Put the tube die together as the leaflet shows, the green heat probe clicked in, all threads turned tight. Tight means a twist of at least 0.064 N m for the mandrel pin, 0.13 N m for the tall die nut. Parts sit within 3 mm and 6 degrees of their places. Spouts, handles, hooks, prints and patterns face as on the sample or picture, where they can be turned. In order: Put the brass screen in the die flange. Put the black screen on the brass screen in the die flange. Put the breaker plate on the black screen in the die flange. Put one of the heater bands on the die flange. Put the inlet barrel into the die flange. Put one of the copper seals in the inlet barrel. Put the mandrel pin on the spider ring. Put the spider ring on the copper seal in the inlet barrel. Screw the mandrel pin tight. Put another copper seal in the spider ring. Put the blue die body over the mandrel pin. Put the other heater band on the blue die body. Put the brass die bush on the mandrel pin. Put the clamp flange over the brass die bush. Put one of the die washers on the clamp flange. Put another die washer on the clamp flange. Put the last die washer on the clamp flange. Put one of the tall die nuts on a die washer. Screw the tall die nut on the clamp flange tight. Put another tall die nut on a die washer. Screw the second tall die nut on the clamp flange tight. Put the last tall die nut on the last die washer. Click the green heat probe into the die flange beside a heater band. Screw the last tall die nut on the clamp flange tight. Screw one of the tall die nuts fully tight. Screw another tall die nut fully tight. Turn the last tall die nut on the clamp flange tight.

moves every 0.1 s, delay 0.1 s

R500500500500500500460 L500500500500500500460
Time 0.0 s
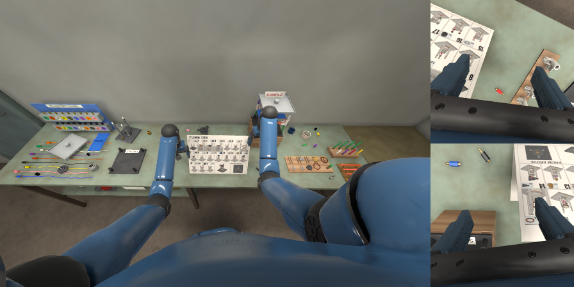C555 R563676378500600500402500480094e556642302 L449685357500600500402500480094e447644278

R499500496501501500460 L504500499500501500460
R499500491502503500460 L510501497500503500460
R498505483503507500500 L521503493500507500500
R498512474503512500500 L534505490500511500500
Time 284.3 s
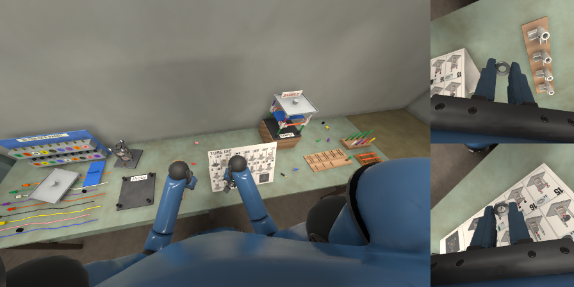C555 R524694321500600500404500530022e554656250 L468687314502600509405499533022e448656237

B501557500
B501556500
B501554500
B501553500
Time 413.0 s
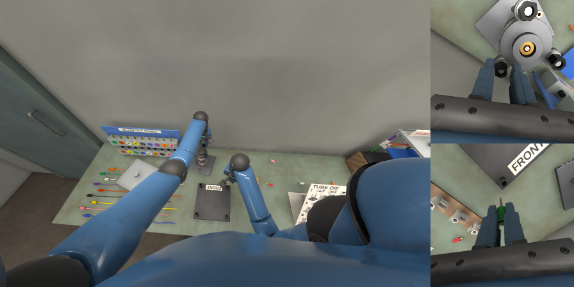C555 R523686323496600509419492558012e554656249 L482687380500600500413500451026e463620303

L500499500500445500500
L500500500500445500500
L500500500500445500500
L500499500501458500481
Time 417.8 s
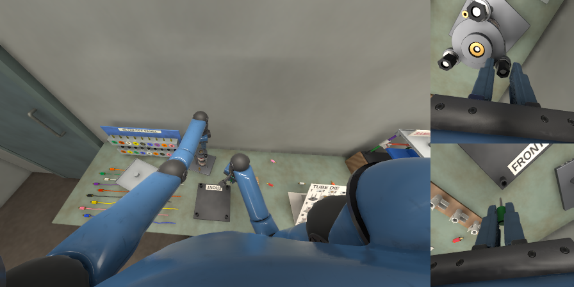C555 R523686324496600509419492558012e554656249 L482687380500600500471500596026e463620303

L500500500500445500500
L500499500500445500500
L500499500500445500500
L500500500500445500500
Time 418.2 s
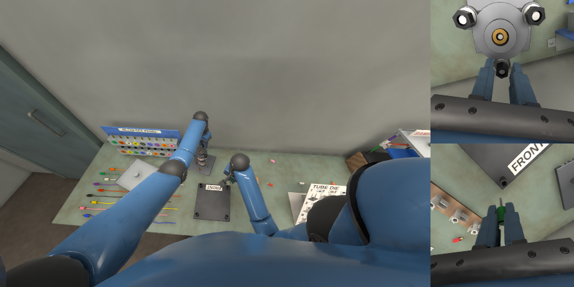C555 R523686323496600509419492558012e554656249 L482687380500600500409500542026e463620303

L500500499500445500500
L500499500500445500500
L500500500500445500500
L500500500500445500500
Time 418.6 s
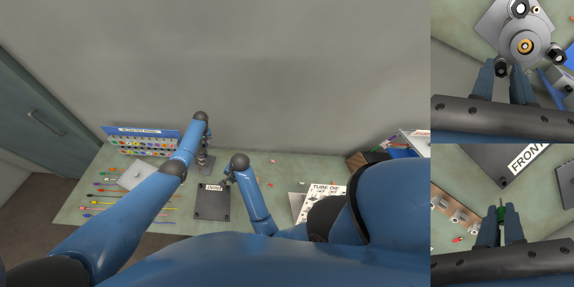C555 R523686324496600509419492558012e554656249 L482687380500600500408500461026e463620303

L500500499500445500500
L500499500500445500500
L500500500500445500500
L500500500500449500481
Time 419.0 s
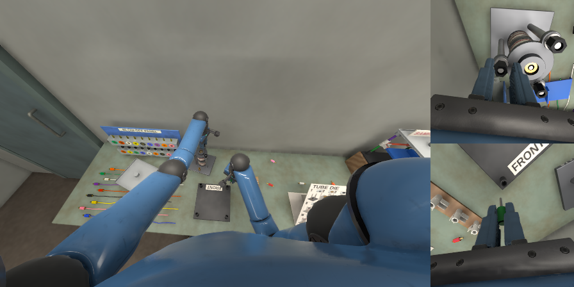C555 R523686324496600509419492558012e554656249 L482687380500600500467500405026e463620303

L500500500500468500500
hold
L500499500501498500500
hold
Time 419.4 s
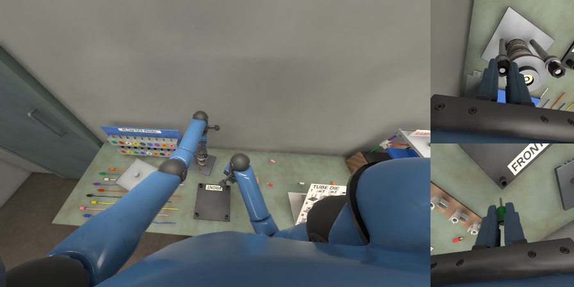C555 R523686323496600509419492558012e554656249 L482687381500600500506500400017e463620303

hold
hold
hold
L500499498500525500500
L500499498500550500500
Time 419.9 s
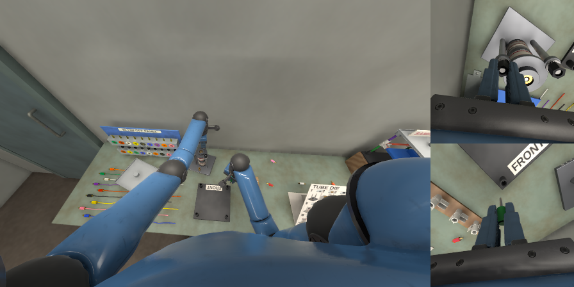C555 R523686323496600509419492558012e554656249 L482687381500600500502500400016e463620303

L500499498500558500500
L500499498500558500500
L500499498500559500500
L500499497500559500500
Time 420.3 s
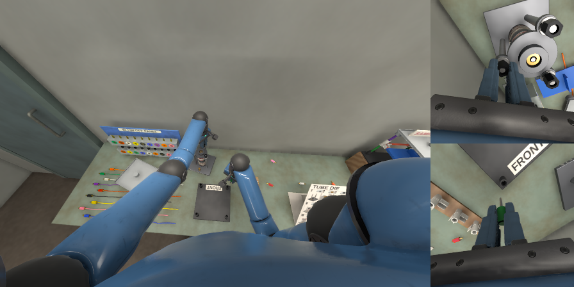C555 R523686323496600508419492558012e554656249 L482687381500600500425500433016e463620303

L500499497500559500500
L499499497500559501500
L499499497500559501500
L499499497500559501500
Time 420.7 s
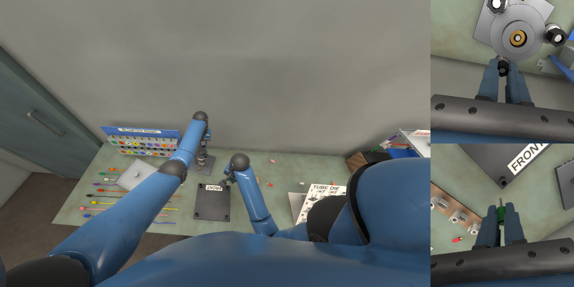C555 R523687323496600508419492558012e554656249 L482687380500600500401500515016e463620302

L499499497499559501500
L499499497499555501500
L498499497500535501500
hold
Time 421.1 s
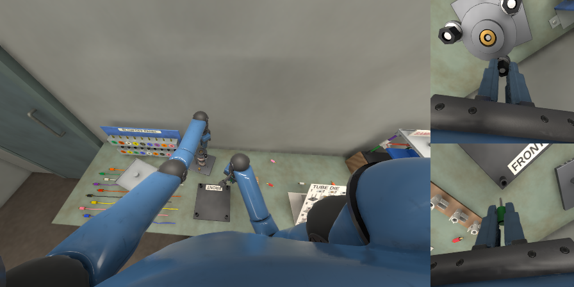C555 R523687323496600509419492558012e554656249 L482688381500600500443500582016e463620303

hold
hold
L498499498499520501500
L498499498499540501500
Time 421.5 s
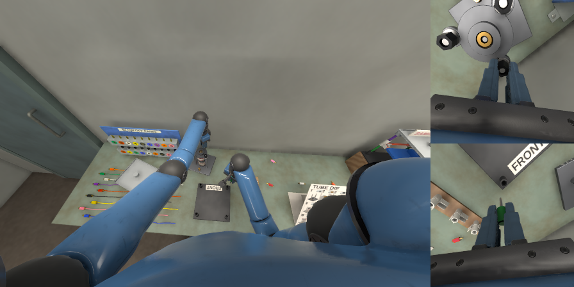C555 R523687323496600508419492558012e554656249 L482688380500600500450500587016e463621302

L498499498500546500500
L498499498500543500500
L498499498500528501500
hold
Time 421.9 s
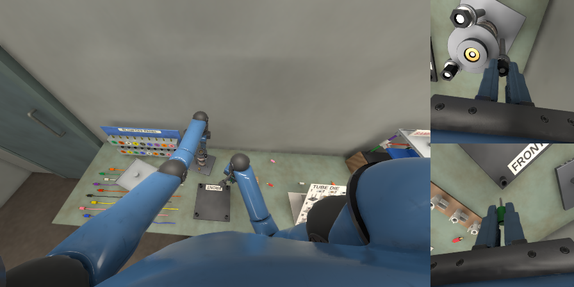C555 R523687323496600509419492558012e554656249 L482688380500600500510500599016e463620303

hold
hold
L498499498500520501500
L498499498500540501500
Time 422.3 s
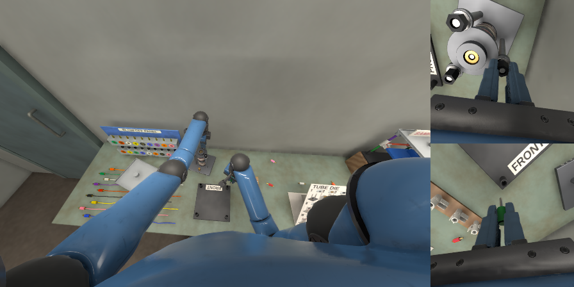C555 R523687323496600509419492558012e554656249 L482688380500600500518500598016e463620303

L498498498500546500500
L498498499500543500500
L498498499500527501500
L498498499500510501500
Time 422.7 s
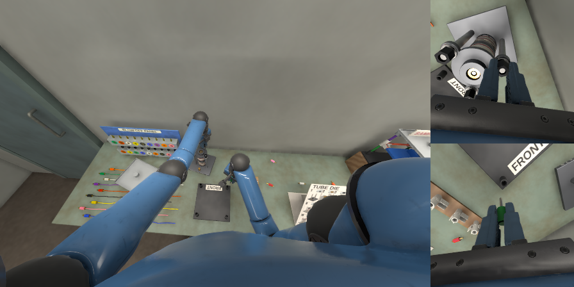C555 R523686323496600509419492558012e554656249 L482688380500600500572500570016e463621303

hold
L498498499500501500500
hold
hold
L498498499500500500510
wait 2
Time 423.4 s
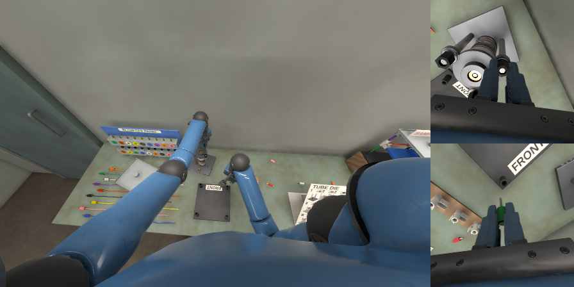C555 R523686323496600509419492558012e554656249 L482688380500600500574500567016e463620303

hold
hold
hold
L501500500500497500500
